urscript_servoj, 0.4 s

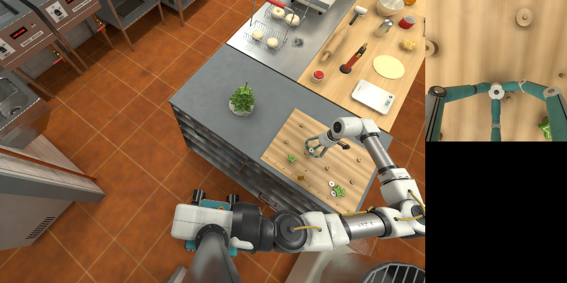R joints 81 82 -93 92 -92 78 66, 447 -486 28, 0 1 -100, -57 82 1, 21, tips 0 -17 199, 15 9 199, -15 8 199. Torso joints 407. Base. Camera 43 -5 1026, 36 6 -93, 14 -99 -1
servoj([1.4223, 1.4249, -1.6258, 1.6044, -1.6025, 1.3570, 1.1439])
rq_move(224)
set_thumb([0.000, -0.017, 0.199])
set_index([0.015, 0.009, 0.199])
set_middle([-0.015, 0.008, 0.199])
set_torso([0.407])
set_base([0.000, 0.000, 0.0000])

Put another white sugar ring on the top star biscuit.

servoj([1.5066, 1.3250, -1.5440, 1.6334, -1.5994, 1.5243, 1.1777])
rq_move(246)
set_thumb([0.000, -0.010, 0.198])
set_index([0.010, 0.005, 0.197])
set_middle([-0.010, 0.005, 0.197])
set_base([0.000, 0.000, -0.0002])
